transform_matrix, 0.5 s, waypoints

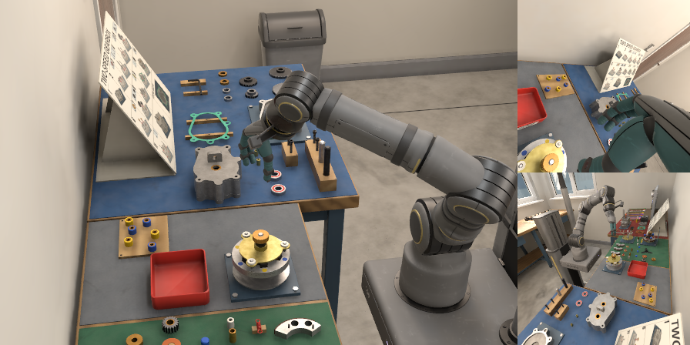R 400 -59 265, 0 0 -100, 39 -92 0, 49, tips 13 9 104, 20 70 105, 5 71 105. Base. Camera 547 993 979, -12 -82 -56, -99 15 -1
matrix: 0.923 0.385 0.003 0.400 0.385 -0.923 -0.001 -0.059 0.003 0.002 -1.000 0.265; gripper: 0.049; thumb: 0.013 0.009 0.104; index: 0.020 0.070 0.105; middle: 0.005 0.071 0.105
base: 0.000 0.000 0.000

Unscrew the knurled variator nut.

matrix: 0.937 0.349 0.003 0.399 0.349 -0.937 -0.001 -0.060 0.003 0.002 -1.000 0.226; gripper: 0.050; thumb: 0.013 0.010 0.104; middle: 0.005 0.070 0.105
